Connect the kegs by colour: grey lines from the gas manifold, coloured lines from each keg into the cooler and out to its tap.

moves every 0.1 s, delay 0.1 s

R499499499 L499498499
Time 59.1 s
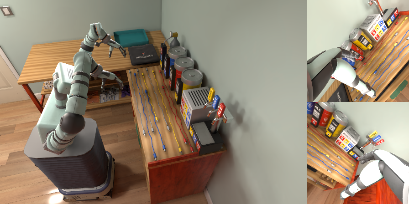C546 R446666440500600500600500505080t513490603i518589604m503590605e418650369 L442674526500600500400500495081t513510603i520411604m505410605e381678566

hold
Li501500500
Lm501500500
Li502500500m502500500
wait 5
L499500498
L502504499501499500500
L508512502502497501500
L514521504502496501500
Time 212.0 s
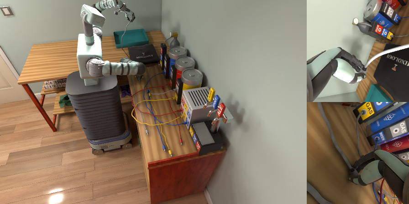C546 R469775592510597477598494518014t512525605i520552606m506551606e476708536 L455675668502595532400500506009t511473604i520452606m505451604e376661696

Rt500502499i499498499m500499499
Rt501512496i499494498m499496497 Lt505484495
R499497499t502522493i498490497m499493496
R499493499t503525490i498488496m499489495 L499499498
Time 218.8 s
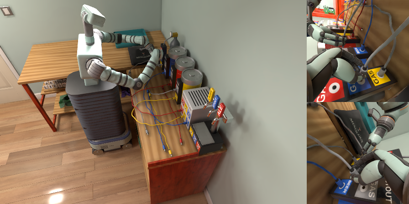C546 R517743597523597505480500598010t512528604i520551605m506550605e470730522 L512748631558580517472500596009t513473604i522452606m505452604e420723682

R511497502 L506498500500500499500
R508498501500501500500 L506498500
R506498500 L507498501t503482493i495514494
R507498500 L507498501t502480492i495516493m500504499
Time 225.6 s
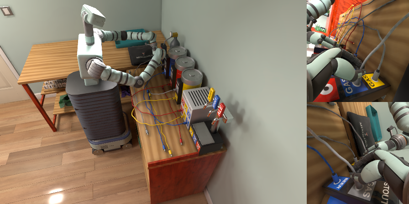C546 R517742597535593510457507590016t513525604i520554605m505554605e472728522 L512749632536593506501493600016t514474604i520446605m506445605e432714677

R486480495t500495500i500504500m501504500e502498499 L491487496t498507501i500496500m500496501
R485477493500501500500t500499500 L488483496t499501500m500499500
R487478491500504500500i500499500m500499500 L486480496500499500500m500501500
R493484483501508500500 L486480496499496500500t500498500i500501500
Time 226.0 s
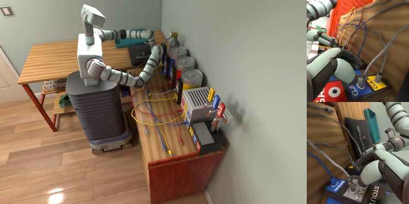C546 R512734595536593509460507591021t513522604i520556605m506556605e473727519 L507743631536593507500493600022t512478604i520444605m505443605e429711681

R499491473501513500500 L487483496499492500500
R502496460501517501500 L489489496499487499500
R503498447502520501500e492513460 L490495496499482499500
R504499436502521500500e486514453 L489498496498479499500
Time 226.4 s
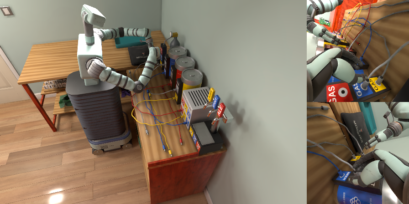C546 R512732578537593502484505599020t513523605i520556605m505556605e470731504 L502738630535593512481494598020t512477605i520444605m505444605e425709685

R504499430502522500500e483511448 L488498496498477499500
R503499427502522500500e480507447 L487498496498477499500
R503499426502522500500e476505448 L487499496498477499500
R504499426501522500500e473503453 L487498497498477499500
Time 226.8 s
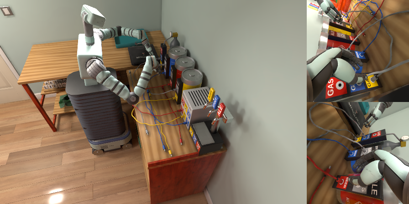C546 R513732546537593493517501599020t513523605i520556605m505556605e461735481 L497738629531593521448498585020t512477605i520444605m505444605e420708689

R504499426501522501500e471501457 L487498497498477499500
R504499426502521501500e469500461 L487499497498477499500e501505498
R504499426502522500500e468500466 L487499497498477499500
R504499426501522500500e469500472 L487499497498477499500
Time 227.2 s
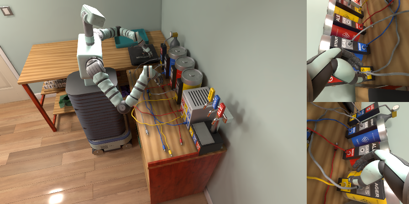C546 R515732513532593485548497588020t513523605i520556605m505556605e446735464 L491738628524593528422501562020t512477605i520444605m505444605e420709689

R504499426501522500500e472500477 L486499497499477499500
R504499426501522500500e475500481 L487499498499477499500
R504499426501522500500e478499485 L487498498498477499500
R504498431501523500500e483499490 L487498497498477499500
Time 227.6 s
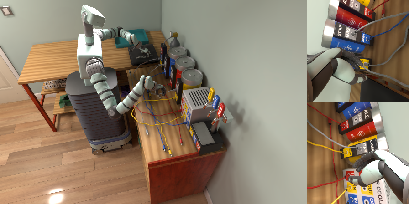C546 R516732477525594478576495565020t513523605i520556605m505556605e434735455 L485738627513593533404504527020t512477605i520444605m505444605e424709686

R503499437501522500500e488499493 L488498498498477499500
R502499448501520500500e493499495 L488499499498477499500
R502499462501518500500e497499498 L490499499498478499500
R501503476500513500500 L492499499499480499500
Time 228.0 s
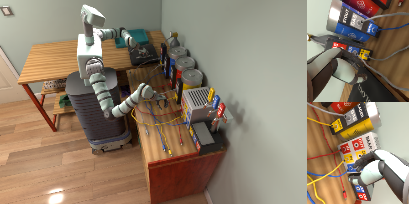C546 R517732458519595474590494543020t513523605i520556605m505556605e430734452 L481738626505594533400506498020t512477605i520444605m505444605e430707681

R500509487499508500500 L494499500499484500500
R499518495 L496500500499489500500
R499525500500501500500 L498501500499494500500
R499528501 L498505501
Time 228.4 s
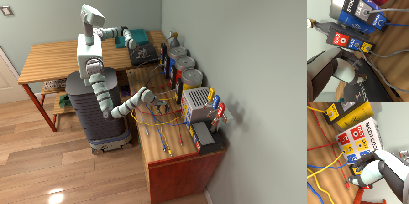C546 R517740454517595473593494536020t513523605i520556605m505556605e428739455 L479739626499595533402506480020t512477605i520444605m505444605e435703679

R498527501e492518513 L498508501
R498521501 L499508501
R499514500 L499506500
R499506500 L499502500
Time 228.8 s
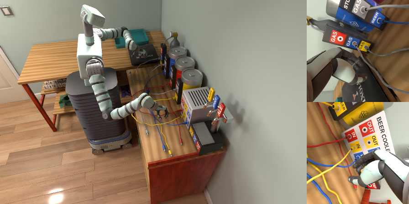C546 R517750454517595473593494536020t513523605i520556605m505556605e425744459 L479743626499595532402506480020t512477605i520444605m505444605e434706678

hold
R499498501
hold
hold
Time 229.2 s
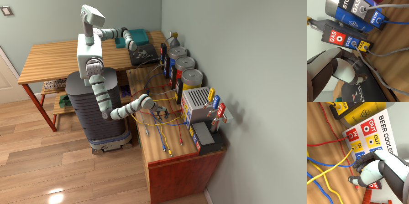C546 R517751454517595473593494536020t513523605i520556605m505556605e425744459 L479743626499595532402506480020t512477605i520444605m505444605e434707678

hold
R499498502 L498499501
L498499502
R498497502
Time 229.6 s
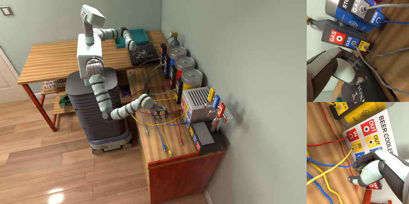C546 R517751455517595473593494536020t513523605i520556605m505556605e425744459 L479743626499595532402506480020t512477605i520444605m505444605e433707679

hold
R499498500
hold
B496500500
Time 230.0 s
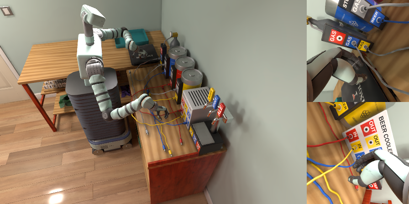C546 R517751455517595473593494536020t513523605i520556605m505556605e425744459 L479743626499595532402506480020t512477605i520444605m505444605e433707679

B484499499
R497497501500500499500 B472498498
B467498498
B474499498
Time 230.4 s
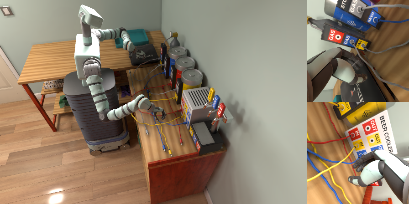C546 R506751452517595473593494536020t513523605i520556605m505556605e414745456 L469743623499595532402506481020t512477605i520444605m505444605e424706676

B488500499
hold
hold
hold
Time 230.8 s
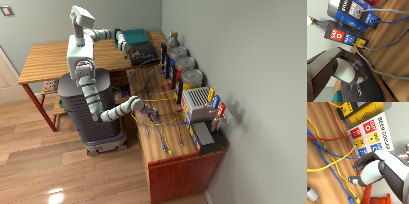C546 R504751451517595473593494536020t513523605i520556605m505556605e412745456 L467744622499595532402505481020t512477605i520444605m505444605e421707675

hold
hold
hold
hold
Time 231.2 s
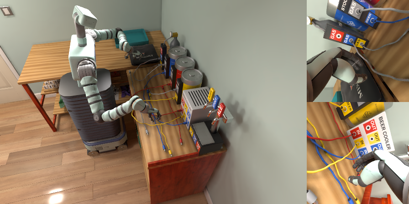C546 R503750450517595473593493536020t513523605i520556605m505556605e411745455 L466743622500595533402506481020t512477605i520444605m505444605e421707675

hold
hold
R491498499 L489498499
R481497496 L478497496
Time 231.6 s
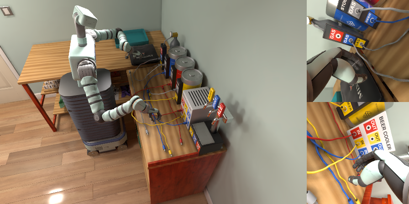C546 R502751451517595472593494536020t513523605i520556605m505556605e410745455 L465743622499595532402506481020t512477605i520444605m505444605e421706675

R474496494 L471497494
R470499493 L469499494e506477500
R472504494 L474505496e507477498
R478510495 L481512497500499500500e506488497
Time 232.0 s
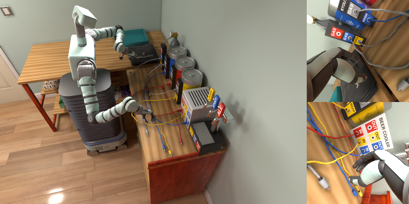C546 R490751448517595473593493536020t513523605i520556605m505556605e399746454 L453744620500595533402507481020t512477605i520444605m505444605e423698675

R488517498 L487521498e502506496
R496522500 L490527499
R499524501 L490530499
R499522501e497511513 L489529498
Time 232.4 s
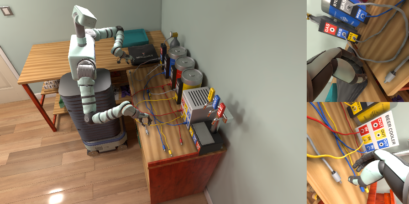C546 R488761447517595473593494536020t513523605i520556605m505556605e394750458 L449756619500595533402506480020t512477605i520444605m505444605e423704674

R499517501e499509510 L491522498
R499511501e499505506 L495514499
R499504500e500502503 L498506500
hold
